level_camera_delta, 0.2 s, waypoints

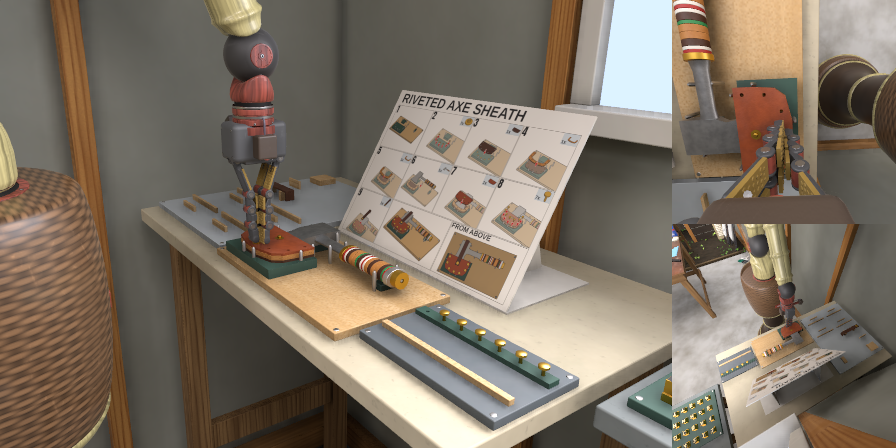R -127 319 922, 0 100 0, -83 -1 -56, 0. Base. Camera 371, 0 32 95, 100 0 0

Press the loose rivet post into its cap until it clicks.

R498513499500500500501 B500500500
